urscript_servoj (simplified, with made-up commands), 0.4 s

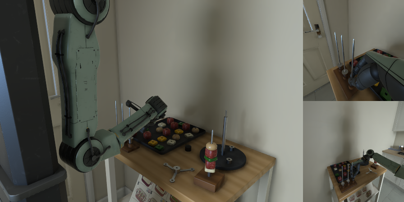R joints -6 -12 115 43 -81 -16, 393 218 77, -31 44 -84, 82 57 0, 0, tips 20 47 148, 22 66 150, 8 53 86, -13 48 77. Torso joints 791. Base. Camera -253 -614 584, 65 69 -32, 73 -69 -1
servoj([-0.1105, -0.2045, 2.0042, 0.7435, -1.4118, -0.2767])
rq_move(255)
set_thumb([0.020, 0.047, 0.148])
set_index([0.022, 0.066, 0.150])
set_middle([0.008, 0.053, 0.086])
set_ring([-0.013, 0.048, 0.077])
set_torso([0.791])
set_base([0.000, 0.000, 0.0000])

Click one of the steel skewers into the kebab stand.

servoj([-0.1106, -0.2045, 2.0055, 0.7435, -1.4126, -0.2758])
set_thumb([0.020, 0.053, 0.146])
set_index([0.023, 0.060, 0.148])
set_middle([0.008, 0.053, 0.080])
set_ring([-0.013, 0.049, 0.072])
set_base([0.000, 0.000, -0.0002])
